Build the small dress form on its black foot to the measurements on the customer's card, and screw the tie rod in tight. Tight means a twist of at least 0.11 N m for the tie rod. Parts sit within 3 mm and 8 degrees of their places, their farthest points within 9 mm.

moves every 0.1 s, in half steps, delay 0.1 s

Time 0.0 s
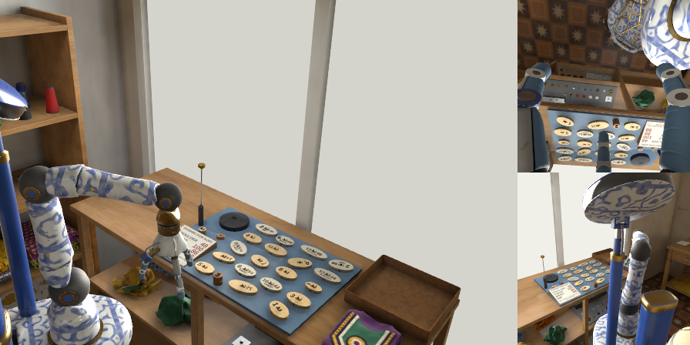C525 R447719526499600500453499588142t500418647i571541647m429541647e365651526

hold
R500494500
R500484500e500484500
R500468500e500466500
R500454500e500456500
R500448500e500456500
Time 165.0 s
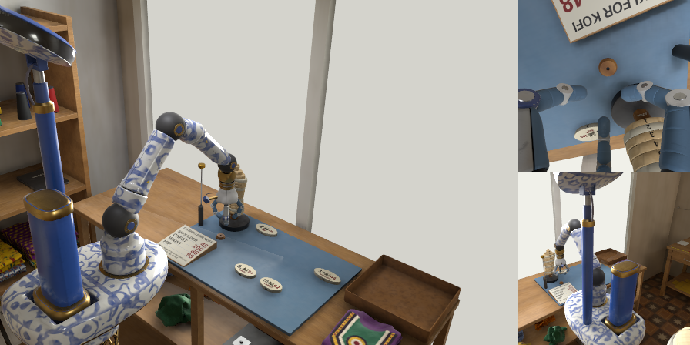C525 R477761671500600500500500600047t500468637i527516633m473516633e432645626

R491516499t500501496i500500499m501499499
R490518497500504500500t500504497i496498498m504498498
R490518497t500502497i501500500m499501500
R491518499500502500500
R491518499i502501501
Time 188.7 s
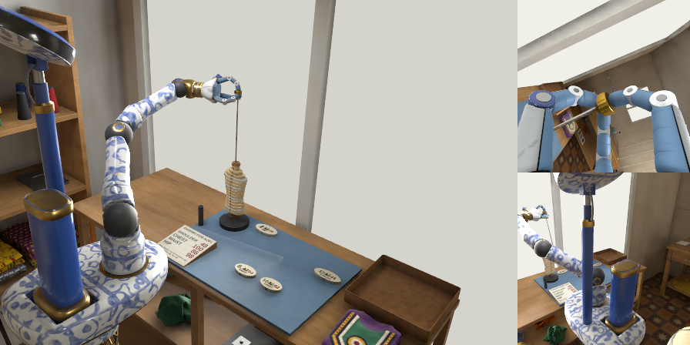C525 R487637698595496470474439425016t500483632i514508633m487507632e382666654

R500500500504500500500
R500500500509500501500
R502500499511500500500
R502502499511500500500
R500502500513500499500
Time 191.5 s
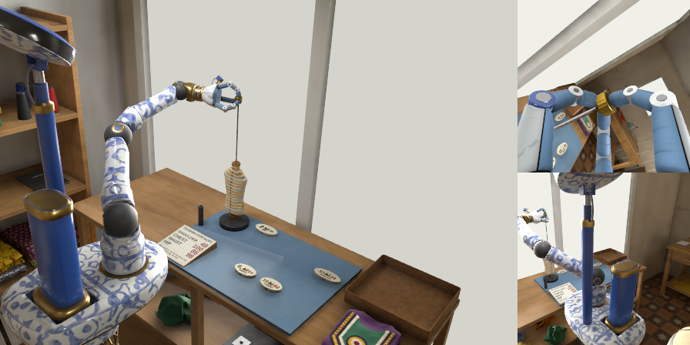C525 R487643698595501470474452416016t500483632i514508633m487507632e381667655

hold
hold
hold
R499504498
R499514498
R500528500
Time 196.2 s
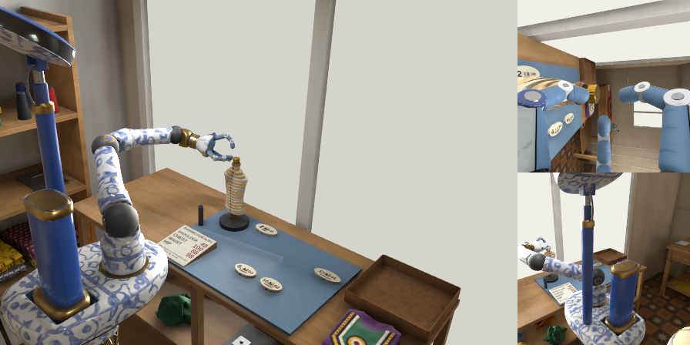C525 R480700700593521471502416445042t500471633i525514632m475515633e368679657

R500484500422468565500
R502482499424460564500
R502482499428454564500
R504484499432448563500
R504486499433442560500
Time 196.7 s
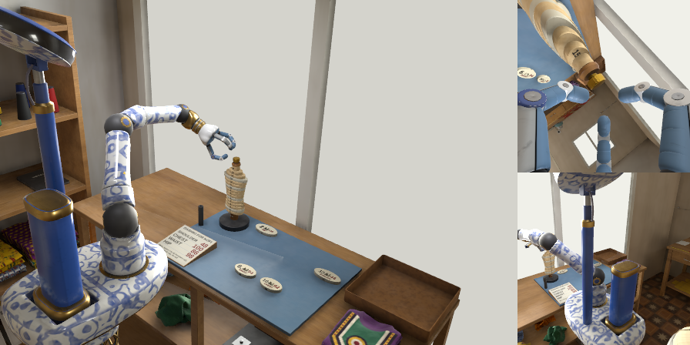C525 R479697700580554475559422520042t500471633i525514633m475515633e384656648

R506486498437436559500
R506486498443430558500
R507488497449426556500
R509492496453422555500
R512496498456418553500
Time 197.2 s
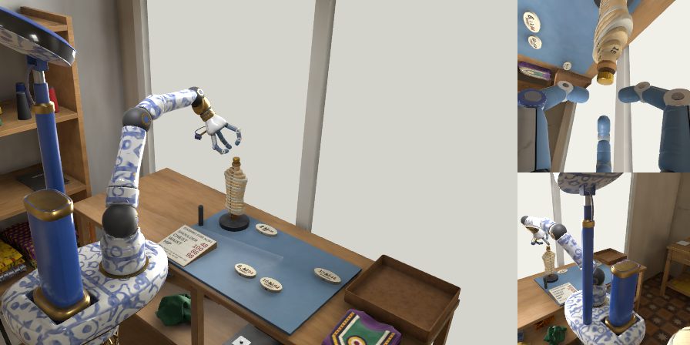C525 R480694700557580483549483585042t500471633i525514633m475515633e402647640

R514500499464414551500
R516502498469410548500
R514506497477406545500
R512508498483404545500
R512510498489402543500
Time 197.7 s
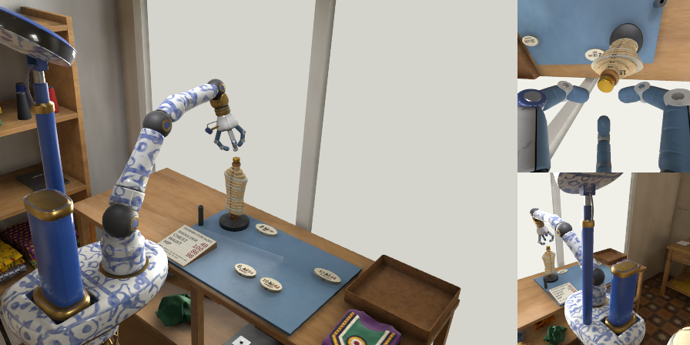C525 R482695700527596492469516594042t500471633i525514633m475515633e420648637

R514512499494400541500
R512516498500416532500
R509522496502444521500
R502518499502472510500
R500508500
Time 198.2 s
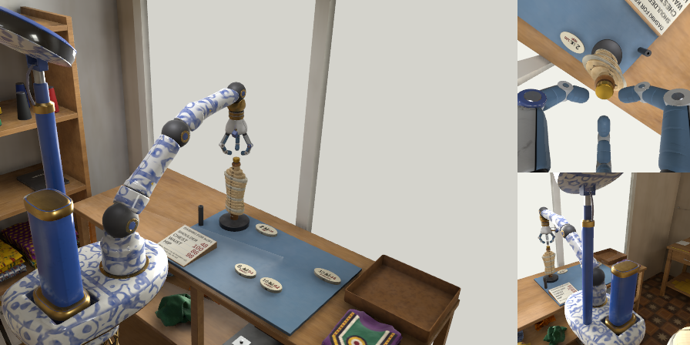C525 R485700699501600500413501550042t500471633i525514633m475515633e435655637

R500502500501498502500
hold
hold
R501506497t500501500i499500500m501499500
R500514496t500503499i497498499m503498499
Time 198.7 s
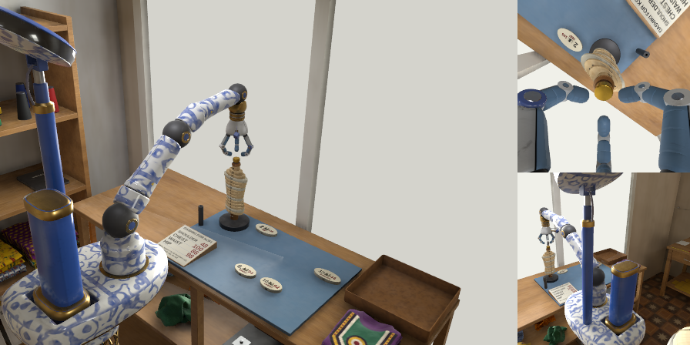C525 R484700700500600500412500548042t500471633i525514633m475515633e436656636

R502522493t500503500i498499500m502499500
R500528496t500501499i498499499m502499499
R501526497t500503499i495498498m505497498
R500518500t500499500i499500500m501500500
R500508500498500501500t500502500i497498499m503498499
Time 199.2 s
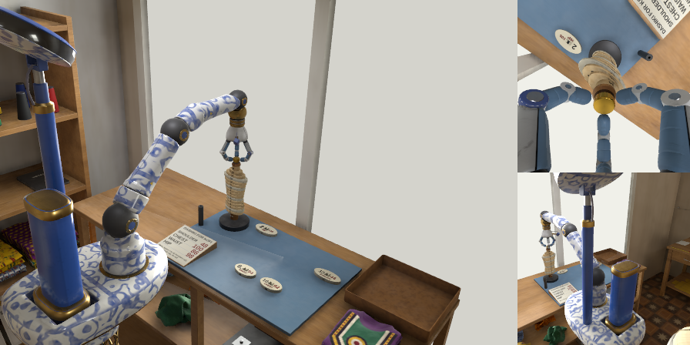C525 R485707699500600500412500548034t500475632i521512631m479512631e435653635

R500502500t500500501i501500501m499501501
R500500500500500500500t500501500i498499500m502499500
Rt500500501i501501501m499501501
hold
R500500500
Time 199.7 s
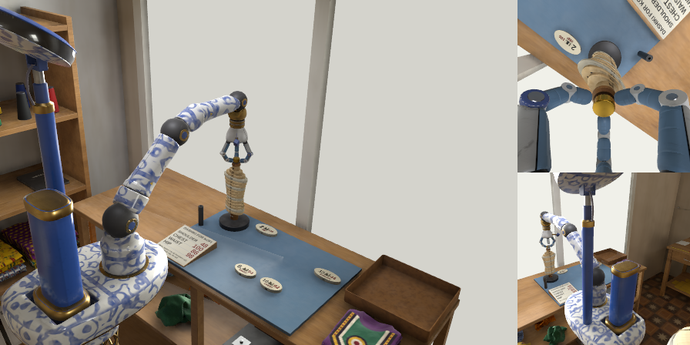C525 R484707698500600500412500548033t500475633i521512632m479512632e435653635

R500502500
R500502500
R501504502
hold
hold
R500500500
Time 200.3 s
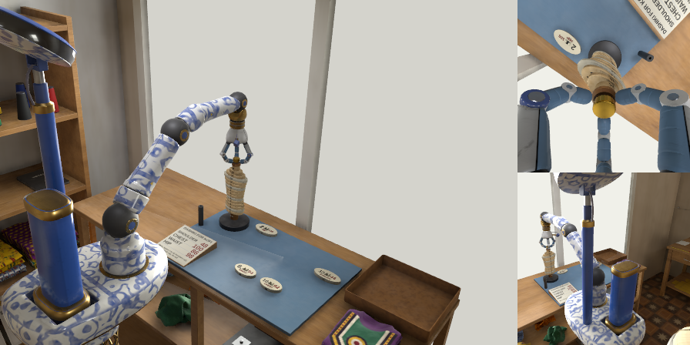C525 R485708699500600500412500548034t500475633i521513632m479513632e435654635

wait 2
Rt500503500i498499501m502498501
Rt500506500i496498501m504497501
Ri496497500m504497500
Rt500504500i495497500m505497500
Rt500501500i499499500
Rt500501499i497498498m503498498
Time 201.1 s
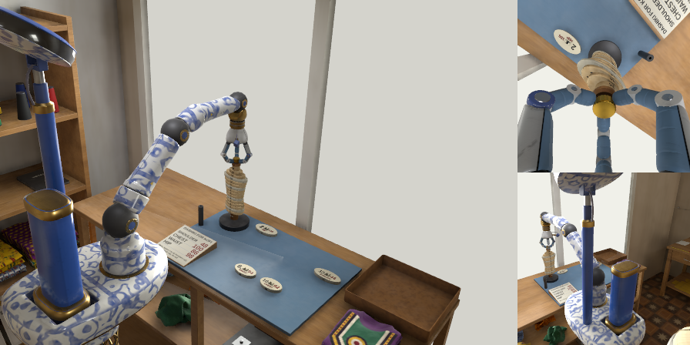C525 R485708699500600500412500548025t500480633i518510633m483510634e435654635

Rt500503496i494496495m506497495
Rt500505496i491495494m508496494
Rt500504497i493497496m506497496
hold
hold
R500496500m506497496
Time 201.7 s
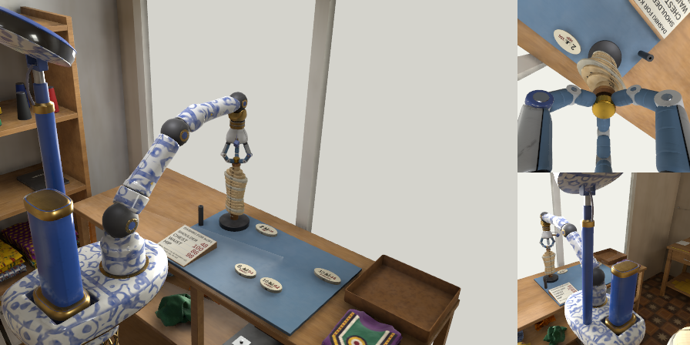C525 R485708699500600500412500548023t500480632i517510632m483509632e435654635

R500494500i493496496
R500494500m507497496
R500494500
R501492502t500504498m507496496
hold
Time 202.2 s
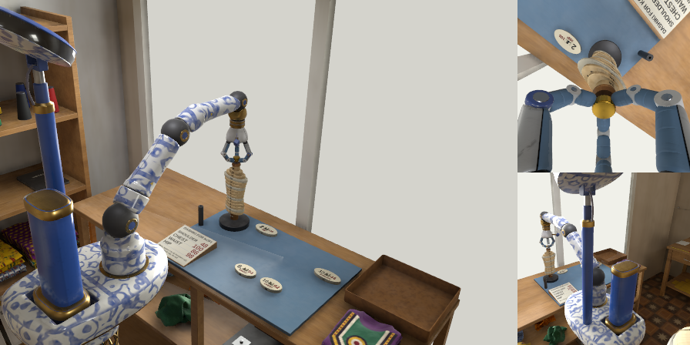C525 R485707699500600500412500548023t500480632i517510632m483509632e435654635

R498496501
hold
hold
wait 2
R500498500498500501500
hold
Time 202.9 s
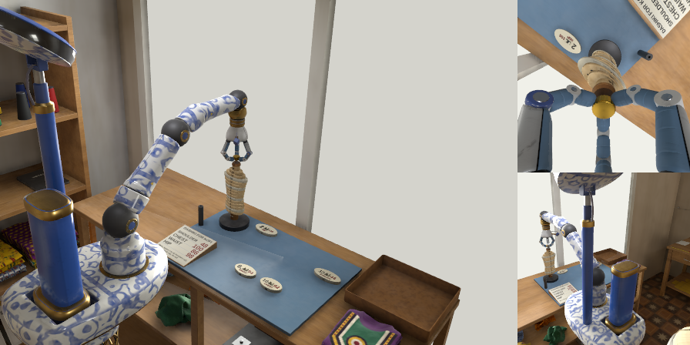C525 R484707699500600500412500548023t500480632i517510632m483509632e435654635

R500500500
hold
hold
hold
R500500500
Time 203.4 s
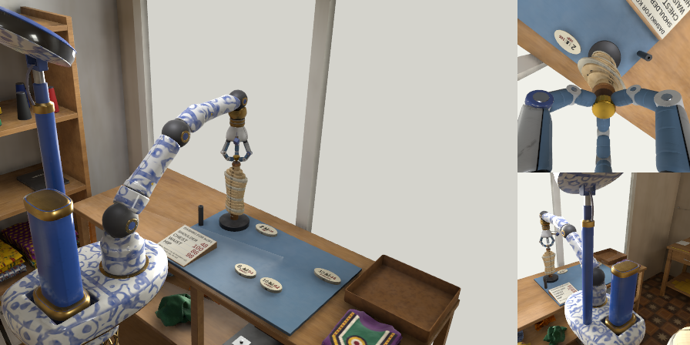C525 R484707699499600499412500548023t500480632i517510632m483509632e435655636

R499502498
hold
R500502500
hold
R500502500
